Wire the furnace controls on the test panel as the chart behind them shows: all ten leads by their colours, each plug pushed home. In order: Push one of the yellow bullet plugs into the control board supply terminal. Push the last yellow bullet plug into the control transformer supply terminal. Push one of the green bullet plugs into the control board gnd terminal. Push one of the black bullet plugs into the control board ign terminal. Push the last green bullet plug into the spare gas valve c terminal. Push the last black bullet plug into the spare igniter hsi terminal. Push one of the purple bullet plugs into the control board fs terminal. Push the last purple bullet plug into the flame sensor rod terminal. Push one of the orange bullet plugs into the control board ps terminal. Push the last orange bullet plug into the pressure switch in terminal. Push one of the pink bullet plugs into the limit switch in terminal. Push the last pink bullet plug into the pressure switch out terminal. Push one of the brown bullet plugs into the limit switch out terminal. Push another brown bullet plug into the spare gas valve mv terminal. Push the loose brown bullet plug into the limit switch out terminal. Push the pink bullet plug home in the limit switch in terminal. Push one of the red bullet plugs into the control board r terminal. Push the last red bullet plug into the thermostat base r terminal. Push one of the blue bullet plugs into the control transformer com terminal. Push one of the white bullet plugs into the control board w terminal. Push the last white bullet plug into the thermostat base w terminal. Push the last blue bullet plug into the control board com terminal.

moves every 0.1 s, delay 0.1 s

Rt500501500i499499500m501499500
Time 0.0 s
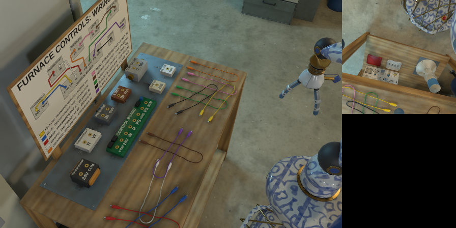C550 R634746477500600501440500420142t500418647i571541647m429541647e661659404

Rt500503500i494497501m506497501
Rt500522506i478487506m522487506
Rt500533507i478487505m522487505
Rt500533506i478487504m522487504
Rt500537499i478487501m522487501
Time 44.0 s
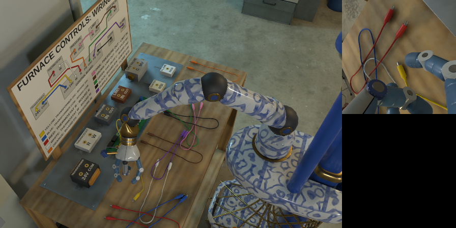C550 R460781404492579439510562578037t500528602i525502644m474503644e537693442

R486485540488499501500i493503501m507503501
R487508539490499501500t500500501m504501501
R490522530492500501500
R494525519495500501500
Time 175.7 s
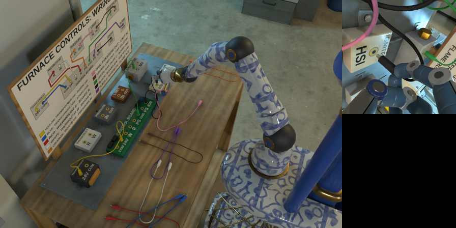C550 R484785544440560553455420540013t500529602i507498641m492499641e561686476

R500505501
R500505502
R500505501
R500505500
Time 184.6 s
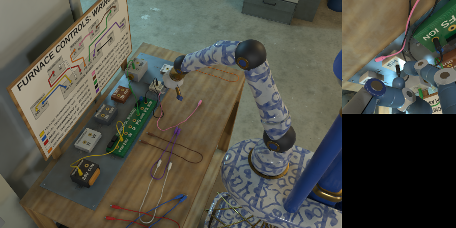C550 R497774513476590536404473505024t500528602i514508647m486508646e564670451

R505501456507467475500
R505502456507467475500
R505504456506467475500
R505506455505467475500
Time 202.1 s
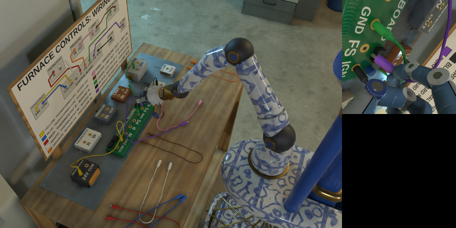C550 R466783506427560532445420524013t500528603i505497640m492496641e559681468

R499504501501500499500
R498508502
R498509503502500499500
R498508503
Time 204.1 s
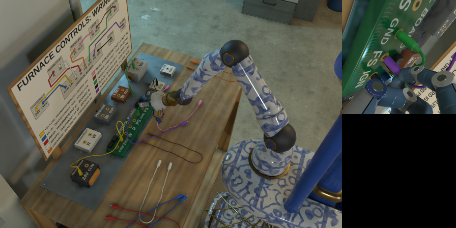C550 R470791505427559535445419521014t500529602i504505642m491503643e556685471

R497503501
R497499501
R498497501
R498495501
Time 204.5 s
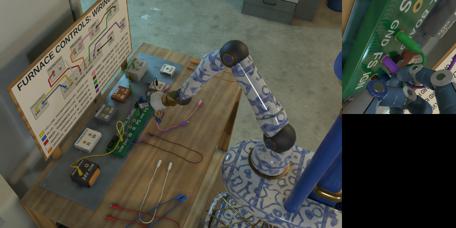C550 R469791506427559534444420521013t500529603i505502641m491500642e556685470

R499496500
hold
R500498500
hold
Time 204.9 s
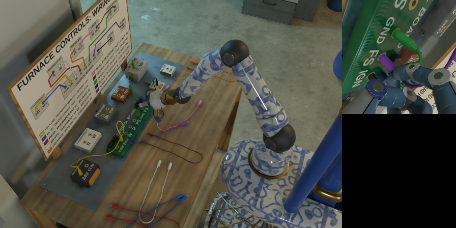C550 R468790506428560534444420522013t500529603i504498640m491496641e556684470

Ri506504503m495504502
Ri513508505m488507502
Rm490507501
Rt500500499i515509505m488508503
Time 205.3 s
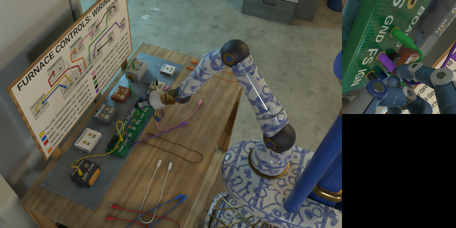C550 R468789506428560534444420522019t500528603i510502642m486500642e556684470

Rt500500498i505504503m499505503
Ri500502502m504504503
Ri497499501m507502502
Rt500500501
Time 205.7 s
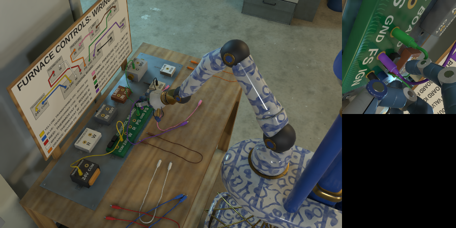C550 R468789506428560534444420522028t500529601i515509646m482507645e556684470

Ri499499501m503500501
hold
Rt500500501
hold
Rm501501500
R501499499
R506494497
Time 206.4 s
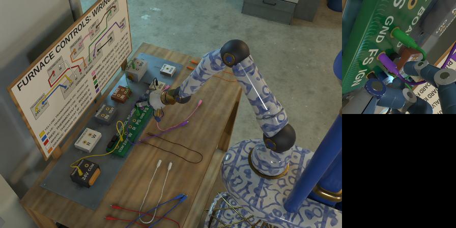C550 R468790506428560534444420522024t500529602i513508647m486507647e556684470

R513489494
R520482490500500497500
R523478487499499492500
R520480488499497483500
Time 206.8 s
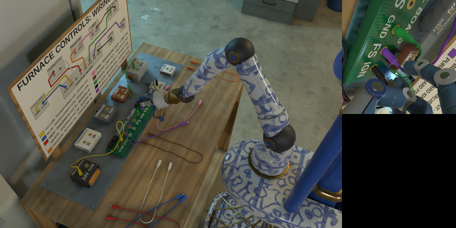C550 R473785503429561534443421522024t500529603i514508647m487508647e560679466

R515484491498496474500
R511484491498493470500
R510484489499490469500
R514486486502486468500
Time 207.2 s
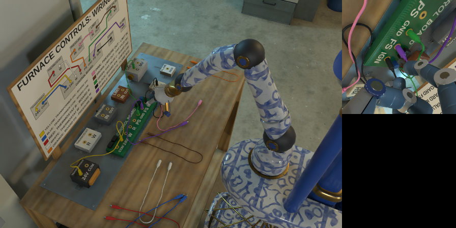C550 R481778499449581529419444518024t500529603i514507647m487508647e563670452

R517489482505483469500
R519494478506480470500
R520500475505479470500
R520505474503478470500
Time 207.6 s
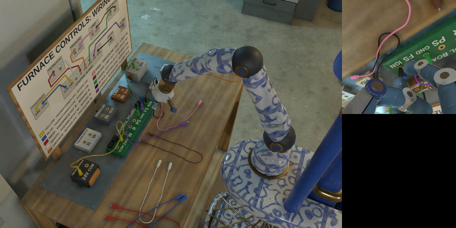C550 R489774491482595526402483493024t500529603i514507647m487508647e559669442

R520509475501478471500
R519515479500479471500
R517520483500481471500
R514522487501486471500
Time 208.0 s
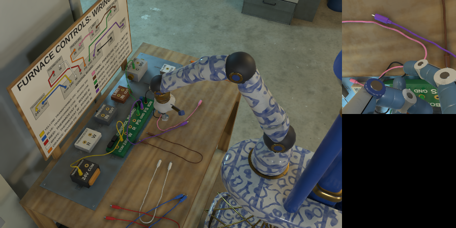C550 R499778481513595528410524463024t500529603i514507647m487508647e553673439

R511520491504492471500
R508518494508497474500
R506516496509500478500
R506515498509502482500
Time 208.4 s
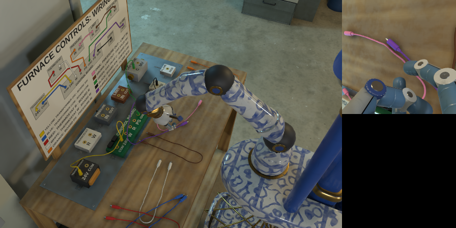C550 R504787477546581537433558454024t500529603i514507647m487508647e537685437

R506515499508503486500
R506514499506502491500
R505513499
R504508500501500499500
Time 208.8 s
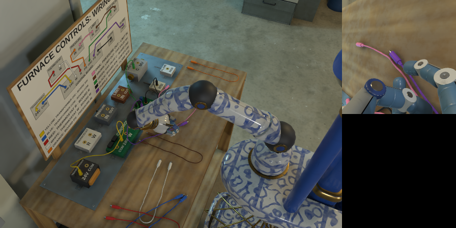C550 R507793476563565543446576463024t500529603i514507647m487508647e527698434

hold
hold
hold
R504503506
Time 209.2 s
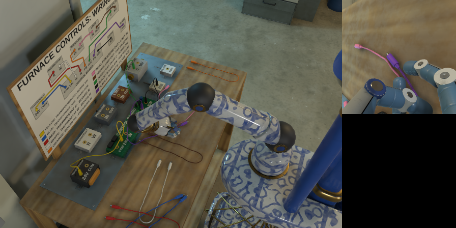C550 R508795476563564543447577464024t500529603i514507647m487508647e527700434

R509507512
R511512515
R511516515500499500500
R507515510
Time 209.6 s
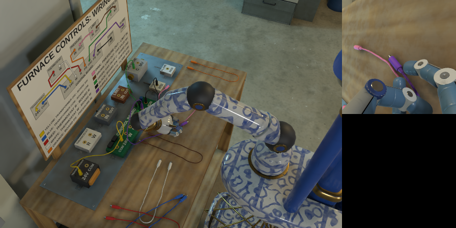C550 R511798480563564543447577464024t500529603i514507647m487508647e527700436

R504512505
R501507501
Ri500502500m499502501
Ri500506501m498505502
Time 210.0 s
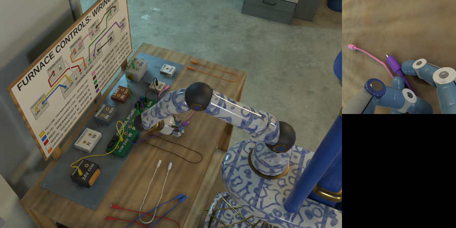C550 R513802483563564544447577464022t500529603i513505646m488505646e525702437

Ri500510502m497509503
R501502501i500513503m496512504
R502501501i500516503m495514505
R502500501i500517503m494516505
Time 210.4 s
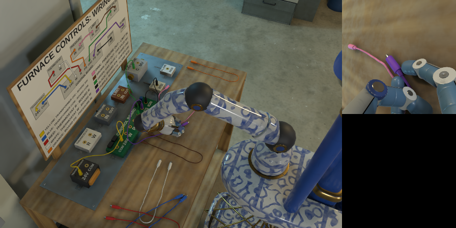C550 R513802483563564544447577464022t500529603i513505646m488506646e526702437

R502502502
R502504502
R502506502
R502507502
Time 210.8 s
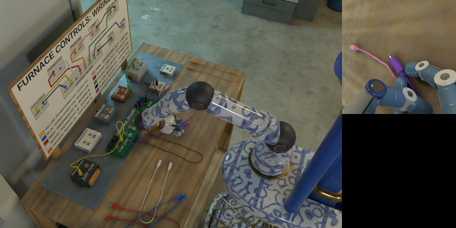C550 R514801483563564544447577463025t500529603i513510647m487510648e526701437

Ri501495499m499496498
Ri502493498m498494497
Ri503492498m497493497
R502503501i503497499m497497499
Ri493498499m510497498
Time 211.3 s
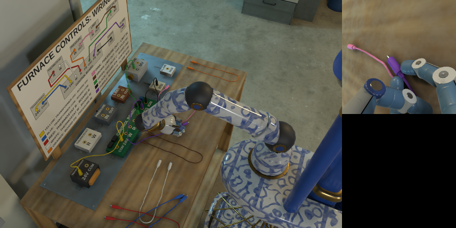C550 R514803484563564544447577463021t500529603i514503645m487503644e526702438

Ri480494488m519495490
Rm519495490
Rt500500499i480494487m518495487
Ri478499486m521497486
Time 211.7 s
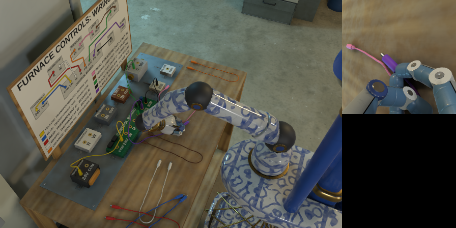C550 R514803484563564544447577463013t500529603i508499642m493499642e526702438

Ri477501486m521499486
hold
Rt500500501
Rm521498486
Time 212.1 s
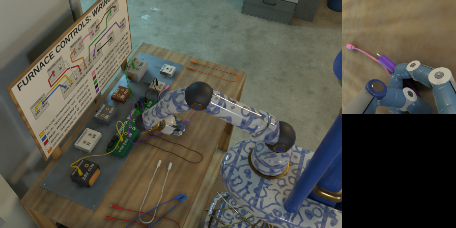C550 R514803484563564544447577463012t500529602i507499641m493499641e526702438

hold
hold
R500492501
R500484502500500501500
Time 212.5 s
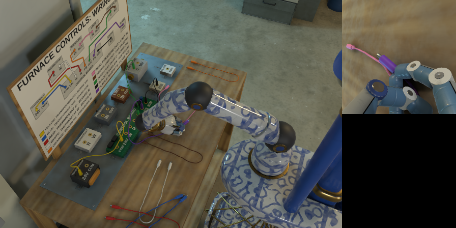C550 R514803484563564544447577463012t500529603i507499641m493499641e526702438

R500475506500497504500
R499470510500495508500
R498470515500494509500
R498475517500494508500
